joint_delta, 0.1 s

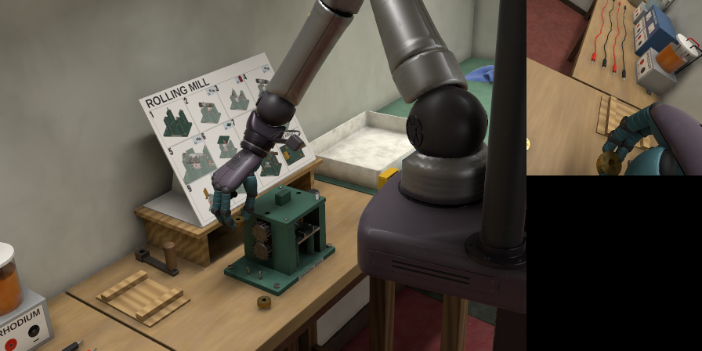R joints 43 49 27 108 -143 -31 59, 480 -37 153, 1 1 -100, 44 90 1, 18, tips 15 31 124, 23 65 125, 6 63 125, -10 43 56, -22 42 51. Torso joints 859. Camera -195 950 798, 48 -77 -42, -86 -50 -6

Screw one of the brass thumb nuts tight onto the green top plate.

R423469357396396201347485t502520493i498489497m500491496r500500500l501500500
